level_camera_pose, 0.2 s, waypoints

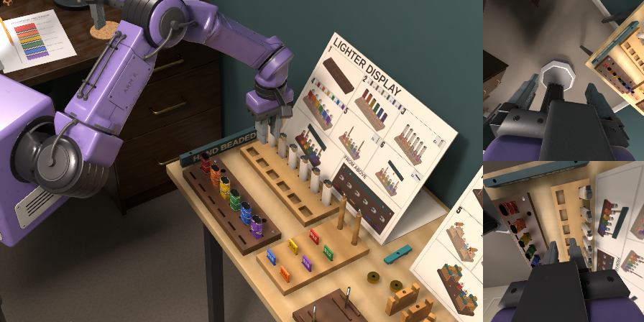R 61 1086 1227, 0 100 -1, 86 0 51, 25. L -276 901 1372, 0 100 0, 86 0 -51, 94. Base. Camera 1225, 0 69 72, 100 0 0
R515772557500600499586500551025 L431725593500600500586500449094 B500500500

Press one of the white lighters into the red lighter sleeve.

R518772576500600500586500551025
